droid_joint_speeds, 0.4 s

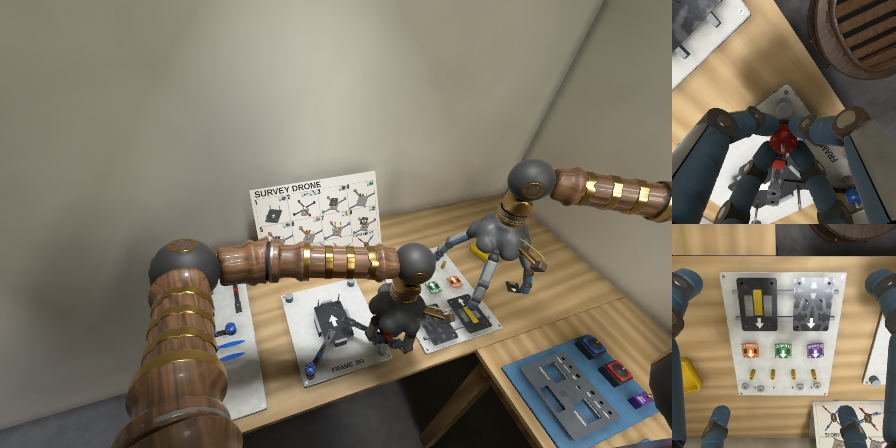R joints 82 90 -95 134 86 -87 7, 475 -382 230, 0 0 -100, 71 71 0, 195, tips 0 -110 179, 109 0 179, 0 109 179, -109 0 179. L joints 10 74 -101 113 71 -88 113, 446 -132 97, 1 1 -100, -99 -13 -1, 22, tips 0 20 177, 21 0 178, 0 -21 178, -20 0 178. Torso joints 429. Base. Camera 116 170 852, 68 -28 -68, -33 -94 6

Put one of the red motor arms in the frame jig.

[0.00, 0.00, 0.00, 0.00, 0.00, 0.00, 0.00, 0.00, 0.000, 0.000, 0.000, 0.000, 0.000, 0.000, 0.000, 0.000, 0.000, 0.000, 0.000, 0.000, 0.00, -0.01, -0.01, -0.01, -0.02, 0.01, -0.01, 0.97, 0.000, 0.000, 0.000, 0.000, 0.000, 0.000, 0.000, 0.000, 0.000, 0.000, 0.001, 0.002, 0.000, 0.000, 0.000, 0.000]
